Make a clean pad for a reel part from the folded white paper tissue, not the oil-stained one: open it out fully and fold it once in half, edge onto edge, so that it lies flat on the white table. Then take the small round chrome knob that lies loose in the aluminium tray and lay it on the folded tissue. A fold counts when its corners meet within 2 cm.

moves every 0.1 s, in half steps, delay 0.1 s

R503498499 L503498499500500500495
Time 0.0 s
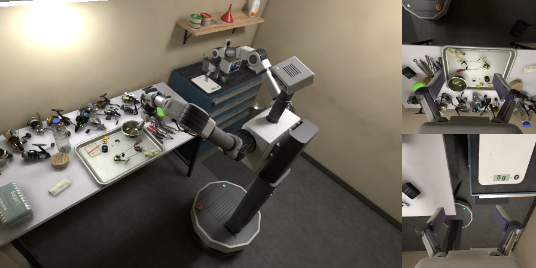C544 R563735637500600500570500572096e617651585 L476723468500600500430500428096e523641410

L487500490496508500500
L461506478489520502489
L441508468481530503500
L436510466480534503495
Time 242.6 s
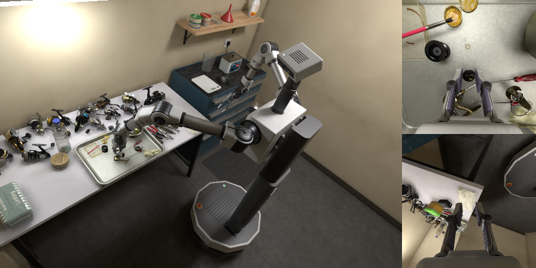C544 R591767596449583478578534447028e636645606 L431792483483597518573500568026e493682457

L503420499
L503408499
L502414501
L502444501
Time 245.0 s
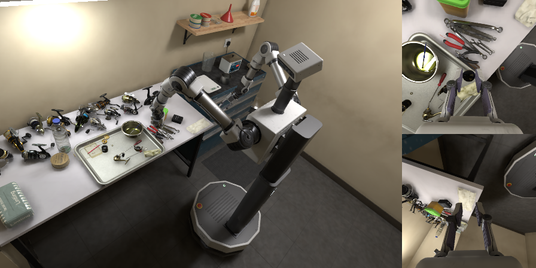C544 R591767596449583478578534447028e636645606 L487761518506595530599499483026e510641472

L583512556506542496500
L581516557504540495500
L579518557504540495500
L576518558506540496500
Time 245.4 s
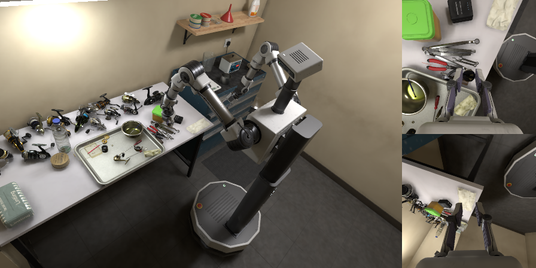C544 R591767596449583478578534447028e636645606 L503763530516595528590498456026e519641488

L576518558506542496500
L577518556506542496500
L577520556506540496500
L576524558506540496500
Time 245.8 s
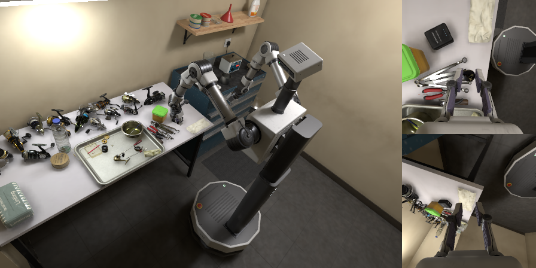C544 R591767596449583478578534447028e636645606 L518767541525594524574497433026e530645503

L578532559503536497500
L578542559503532497500
L574550557503526497500
L567554554503520497500
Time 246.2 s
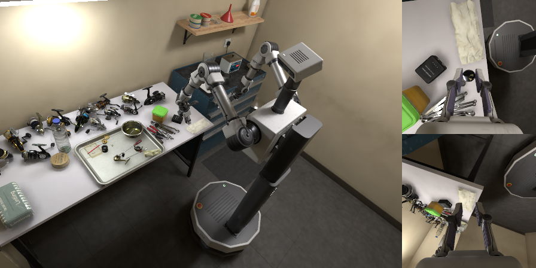C544 R592767596449583478578534447028e636645606 L533773553532593519556498417026e542652517

L555550545503514499500
L543538534503508499500
L525520518
hold
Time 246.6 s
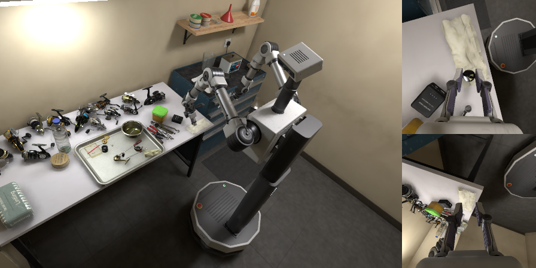C544 R592767596449583478578534447028e636645606 L544783563535592516546498411026e550664525

hold
hold
L501500498
L500502500500502500500
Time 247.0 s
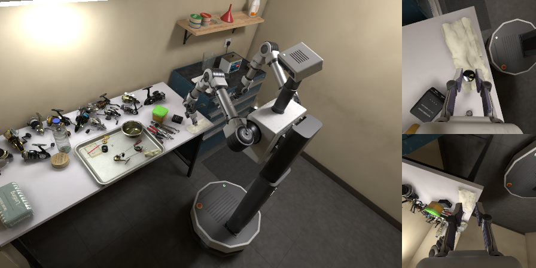C544 R592767596449583478578534447028e636645606 L545784563535592516546498411026e550664525

L502516507502504501500
L503530514503508499500
L505532510
L502520505
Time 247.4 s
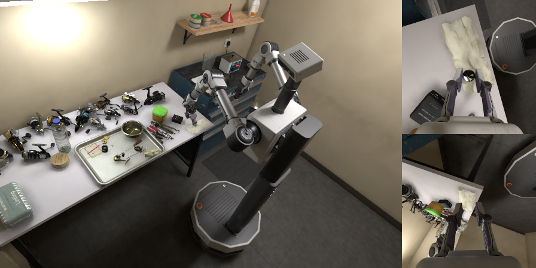C544 R592767596449583478578534447028e636645606 L545788566536592515543498410026e549670526

L501512498
L501510498
L501506498
L501502498
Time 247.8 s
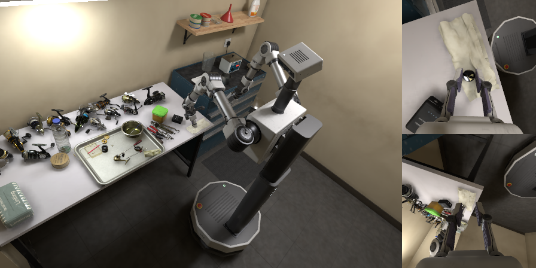C544 R592767596449583478578534447028e636645606 L545791566536592516542499409026e548672526

hold
hold
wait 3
L498500495
hold
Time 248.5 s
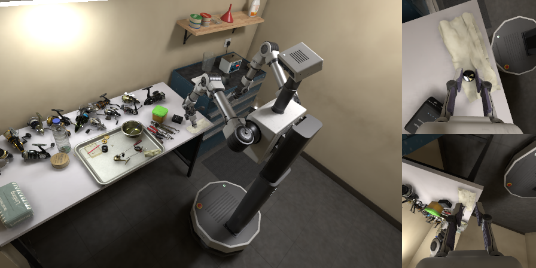C544 R592767596449583478578534447028e636645606 L545791566536592516543499409027e548672526

hold
hold
hold
L501498496500500500511
hold
